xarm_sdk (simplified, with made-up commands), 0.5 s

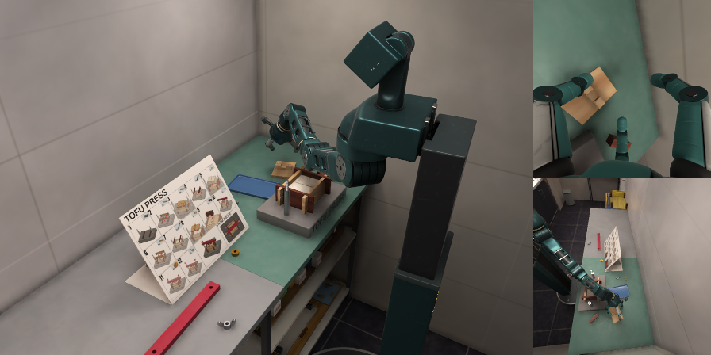R 551 -537 134, 17 -64 -74, -74 -59 34, 95, tips 0 -56 153, 48 28 153, -49 28 153. Base. Camera -171 987 1001, 40 -75 -53, -89 -47 -1
arm.set_servo_cartesian([550.9, -536.8, 133.9, 155.8, -35.2, -37.0])
arm.set_gripper_position(547)
arm.move_thumb(0.0, -56.3, 152.8)
arm.move_index(47.9, 27.6, 153.0)
arm.move_middle(-48.6, 28.0, 152.7)
base.move(0.0, 0.0, 0.0)

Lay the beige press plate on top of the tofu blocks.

arm.set_servo_cartesian([550.9, -537.0, 95.7, 155.8, -35.2, -37.0])
arm.set_gripper_position(551)
arm.move_thumb(0.0, -56.5, 152.8)
arm.move_index(48.2, 27.8, 153.0)
arm.move_middle(-49.1, 27.7, 152.7)
